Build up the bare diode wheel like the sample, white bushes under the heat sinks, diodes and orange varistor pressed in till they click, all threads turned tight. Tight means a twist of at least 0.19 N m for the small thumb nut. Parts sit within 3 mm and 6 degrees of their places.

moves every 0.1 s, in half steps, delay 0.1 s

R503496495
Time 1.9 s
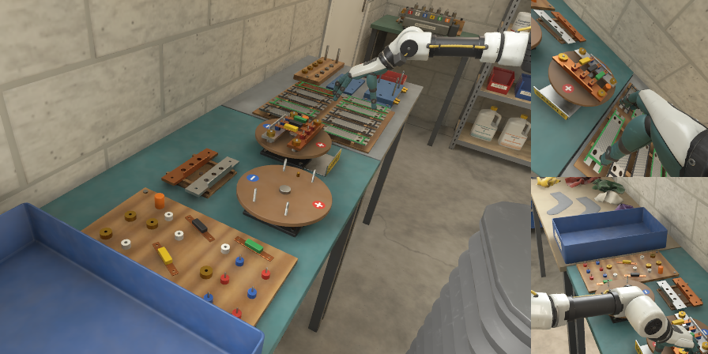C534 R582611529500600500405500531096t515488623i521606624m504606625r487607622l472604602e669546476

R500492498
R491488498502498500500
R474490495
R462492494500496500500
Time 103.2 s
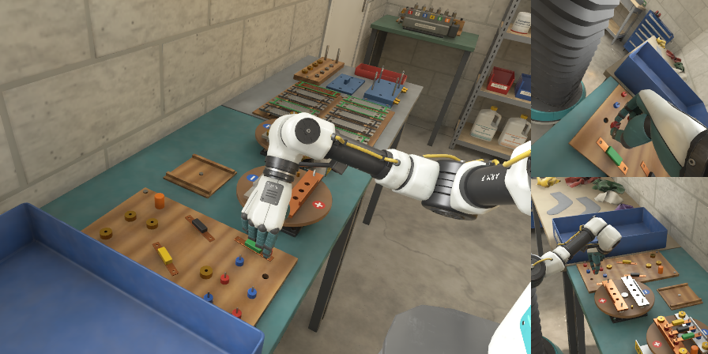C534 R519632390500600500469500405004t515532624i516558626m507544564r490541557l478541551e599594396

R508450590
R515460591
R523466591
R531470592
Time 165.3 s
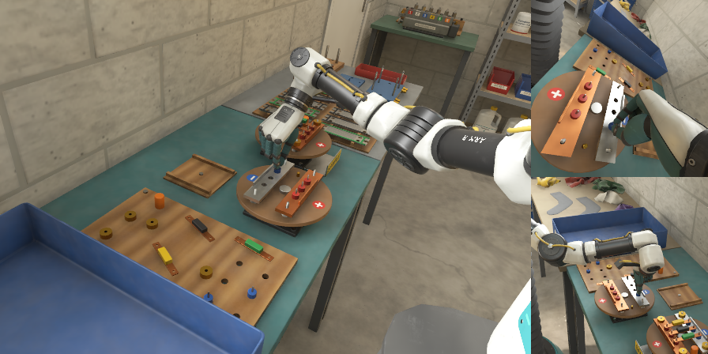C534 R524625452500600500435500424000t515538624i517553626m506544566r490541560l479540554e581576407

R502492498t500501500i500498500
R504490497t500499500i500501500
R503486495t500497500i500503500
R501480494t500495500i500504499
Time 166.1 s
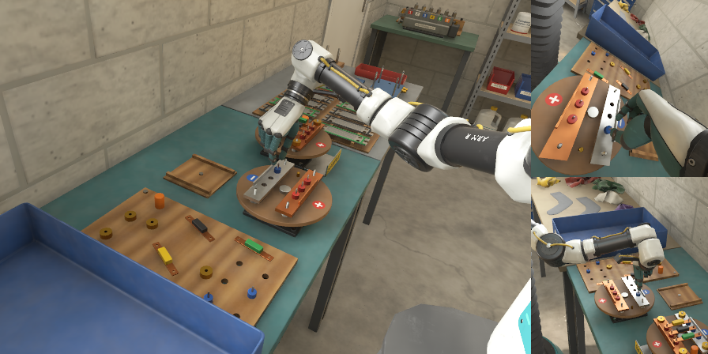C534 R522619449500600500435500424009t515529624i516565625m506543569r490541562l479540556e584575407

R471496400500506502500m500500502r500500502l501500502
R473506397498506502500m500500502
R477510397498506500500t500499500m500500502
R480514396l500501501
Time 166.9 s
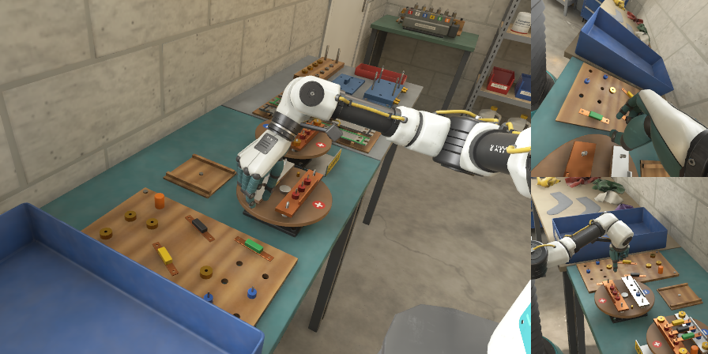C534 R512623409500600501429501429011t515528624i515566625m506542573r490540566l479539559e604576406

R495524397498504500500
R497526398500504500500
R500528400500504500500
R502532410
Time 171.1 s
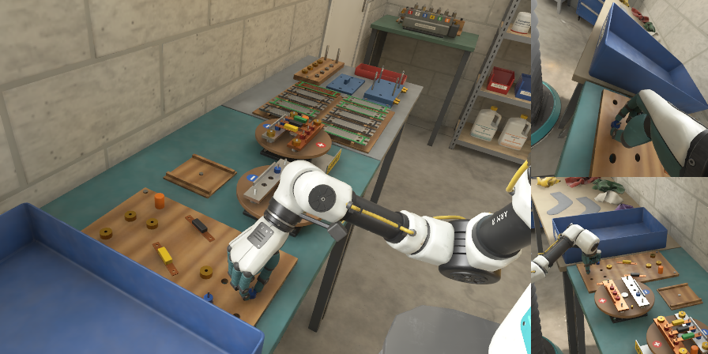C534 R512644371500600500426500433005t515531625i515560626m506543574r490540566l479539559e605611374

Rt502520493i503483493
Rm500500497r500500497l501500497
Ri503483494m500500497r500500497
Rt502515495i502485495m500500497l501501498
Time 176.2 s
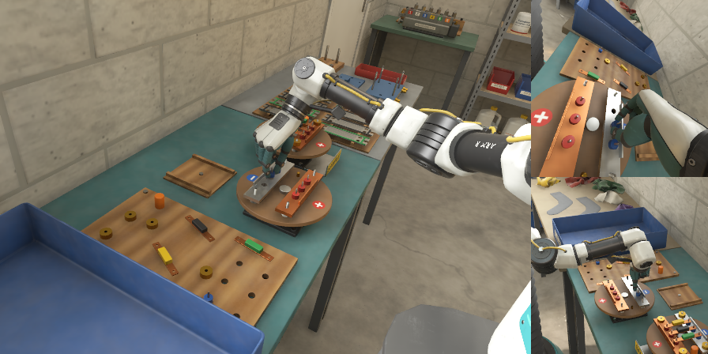C534 R520626444500600500426500433004t515533624i516560626m507545562r490543556l478542551e591578407

Rt501514496i502486495
Rt502516494i503484494
R499500496t502518494i503482494
R499502496i503482493
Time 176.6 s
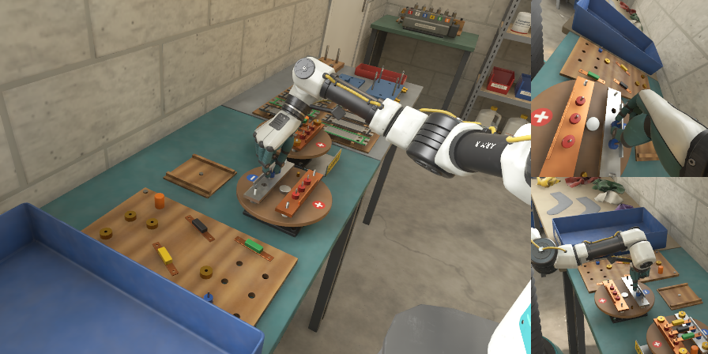C534 R520626444500600500426500433003t515534624i516560625m507545562r490543556l478542551e591578407

R499506496t502517494
R501510496
R502514498
R500518498
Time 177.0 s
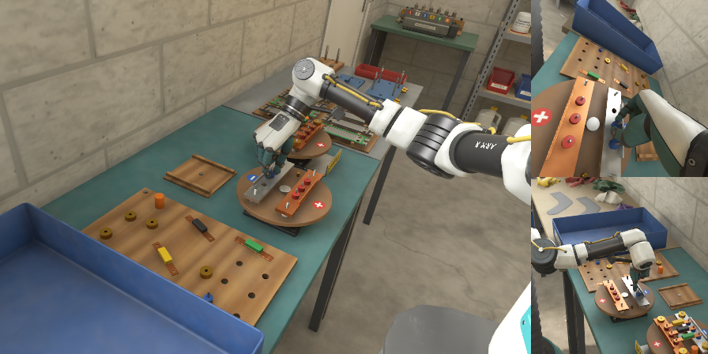C534 R520626444500600500426500433003t515534624i516559625m507545562r490543556l478542551e591578406

R500522498
R500524498
R500526498
R500530498
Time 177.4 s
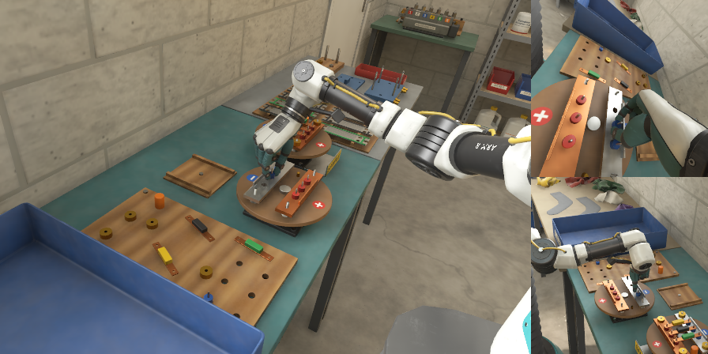C534 R520627444499600501426500433003t515534624i516559625m507545562r490543556l478542551e590579406

hold
R502526498
R500518498
R500508498
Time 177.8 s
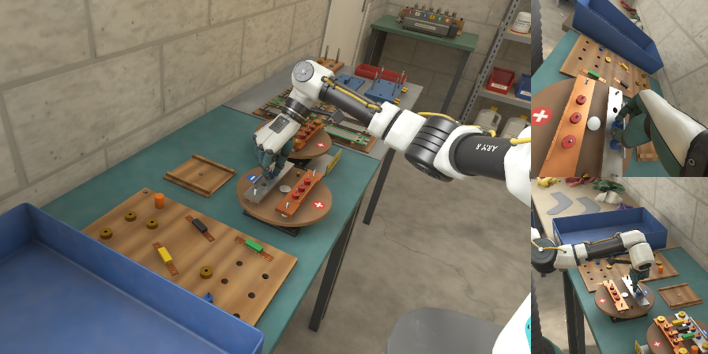C534 R520627444499600501426500433003t515533624i516559625m507545562r490543556l478542551e590579406

R502500498
R502494498
hold
R499496496
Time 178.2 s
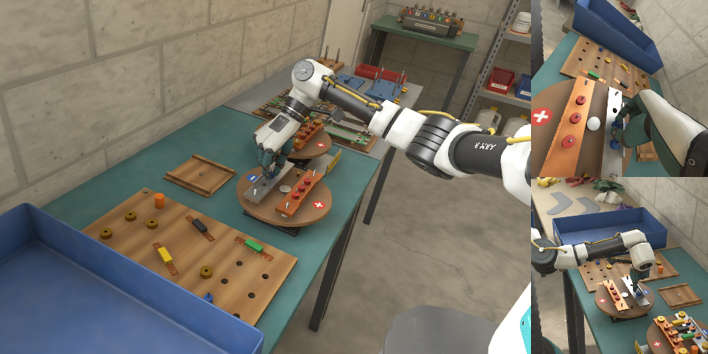C534 R520627444500600500426500433003t516533624i516559625m507545562r490543556l478542551e591578406

R501496496
hold
Rt501511497i502489497
R502496498t500504499i500496499
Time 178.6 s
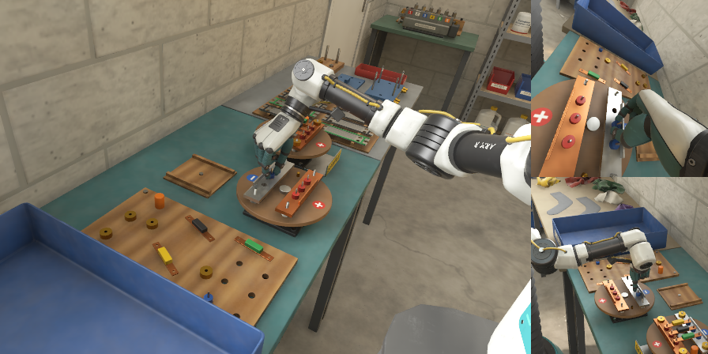C534 R520627444500600500426500433003t516533624i516559625m507545562r490543556l478542551e591578406

R502494498t500499500i500501500
R500490498t500497500i500503500
R500484498t500497500
R501478496
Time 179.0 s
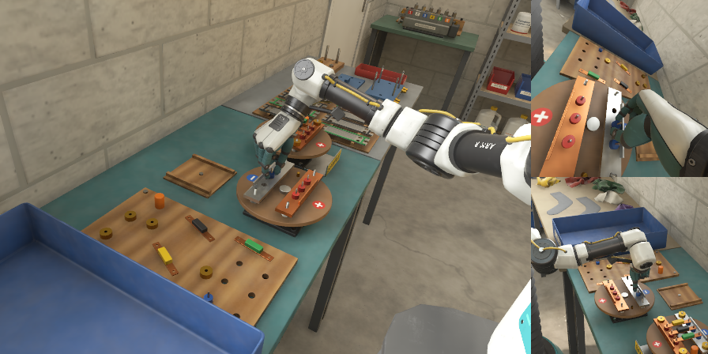C534 R520626444500600500426500433007t515531624i516562625m507545562r490543556l478542551e591578406

R501476496i500501500m500499503r500498502l500499501
R501482496t500499500i500502500m500499504r500499504l501497503
Rm500499508r500498507l500498505
Rm500500505
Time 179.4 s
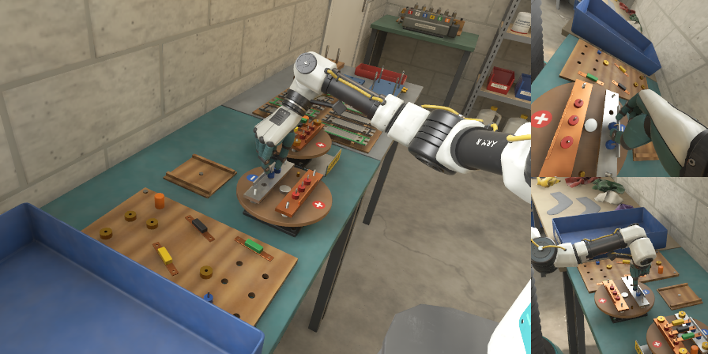C534 R520623444500600500426500433009t515530624i516564625m507544565r490542558l478540552e592576407

Rt500499500i499501500r500500504l500500502
Rm499500502r500500502l501500502
Rr500500502
Rt500504500i501495500m500500504r500499502l500500503
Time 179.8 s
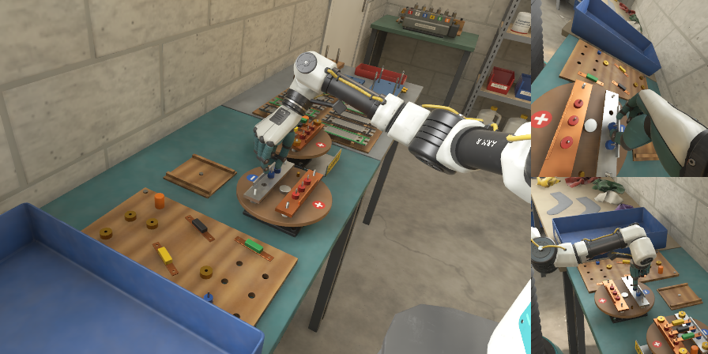C534 R520623444500600500426500433011t515529624i515565625m506543571r490541564l479539557e592576407

R500498498l500500502
R498498498i500495500
R498498498t500503500i500495500
Rt500503500i500495500
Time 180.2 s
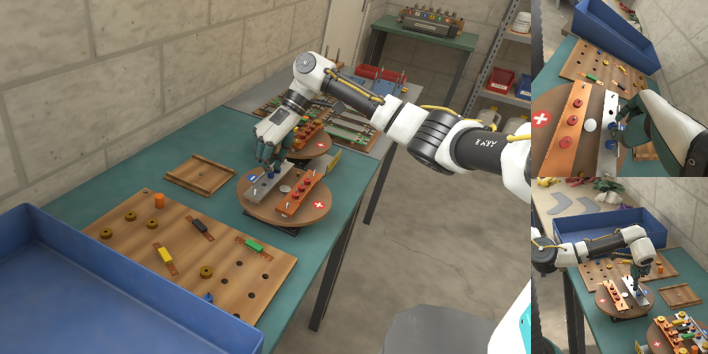C534 R519623445500600500426500433004t515532624i516560626m507543574r490540566l479539559e591576407

R502498498t500503500i501495500
R502498498t500503500i501495500
Rt500503500i501495500
Rt499503500
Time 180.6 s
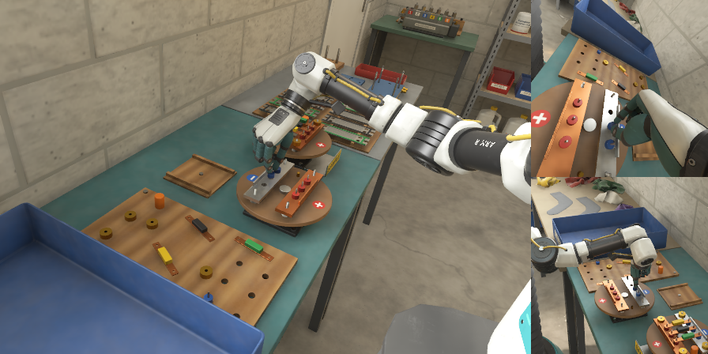C534 R519623445500600500426500433000t515536624i517554626m507543574r490540566l479539559e591577407

Rt500504500i500499499
R502498498t500502499i500495498
Rt501505498i501492497m500500497r500500498l500501498
Rr500500497l501500497
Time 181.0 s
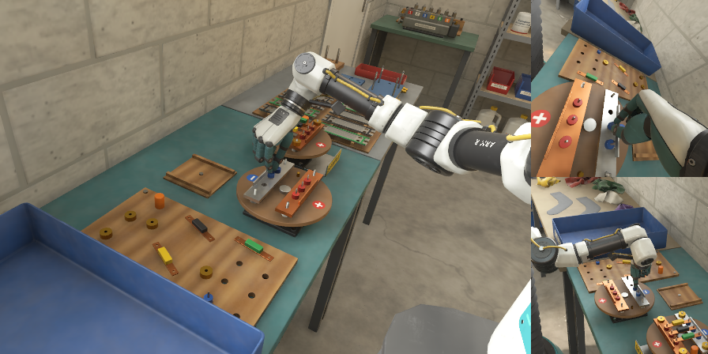C534 R519623445500600500426500433000t515537624i516553626m507543574r490540566l479539559e591577407

R501498496m500500497l501500497
R503500495i501494498m500500497r500500497l500500498
R503504495m500500497r500500497l500501498
R503508495m500500497
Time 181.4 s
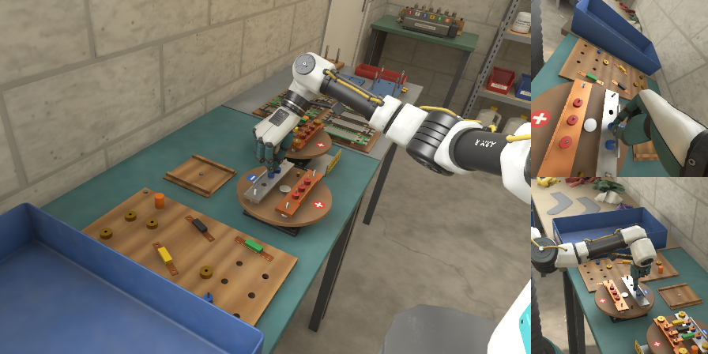C534 R519623445500600500426500433000t515537624i517552625m507544570r490540562l479539556e591577407

R503514495
R504518497m500501498r499501499l500501499
R504520499
R502524500
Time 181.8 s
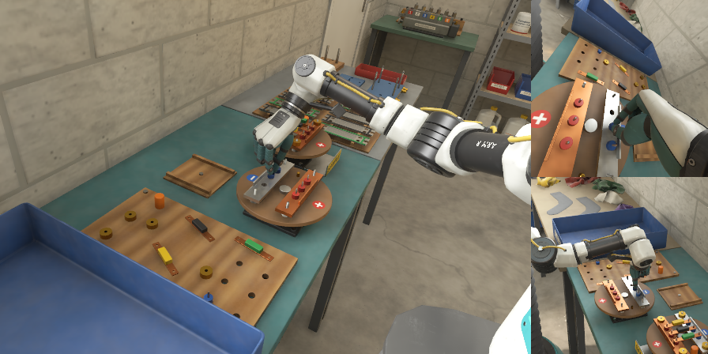C534 R519624444499600500426500433000t515537624i517552625m507544567r490541560l479541554e591577407

R502530500
R502534500
R502534500
R502538500
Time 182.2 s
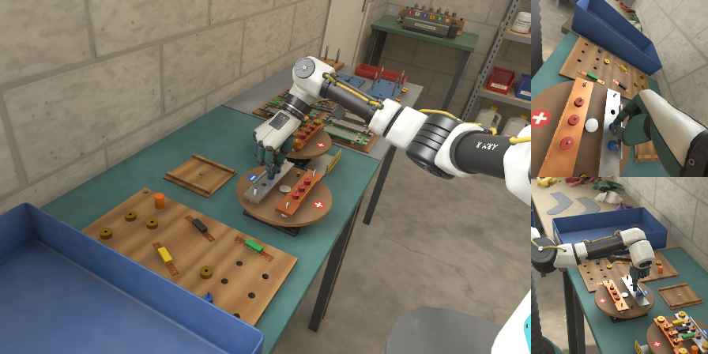C534 R519625444499600500426500433000t515537624i517551625m507545566r490541560l478541554e590578406

hold
R502534502
R502522502
R502510500
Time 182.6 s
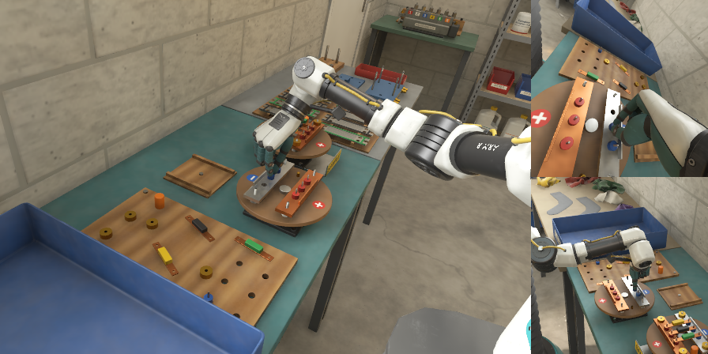C534 R519625444499600501426500433000t515537624i517551625m507545566r490541560l478541554e590578406

R502500500
R502492500
R502492498
hold
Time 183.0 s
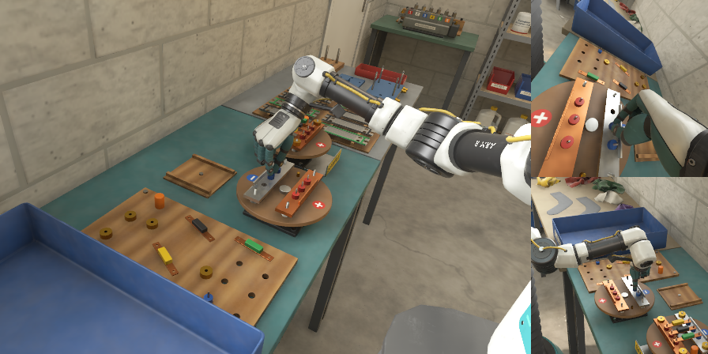C534 R520625444500600500426500433000t516538624i517553626m507545566r490541560l478541554e591577407

Rt500503499i501493498r500501499
R502494498
Rt500503499i501495498
R502494498t500501500i500498500
R502492498t500499500i500501500r500499501
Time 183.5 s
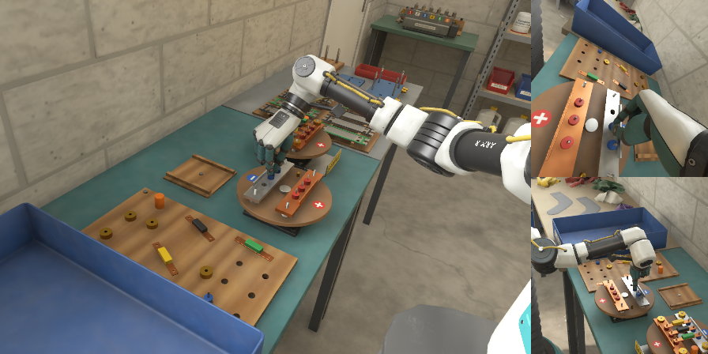C534 R520625444500600500426500433000t515537624i517553626m507545566r490542559l478541554e592577407

R502490498t500497500i500503500
R502486498t500495500i499505500
R499480494t500491500i499513499m500499504r500500502l500500502
R498474488500502500500t500494500i499511499m500499505
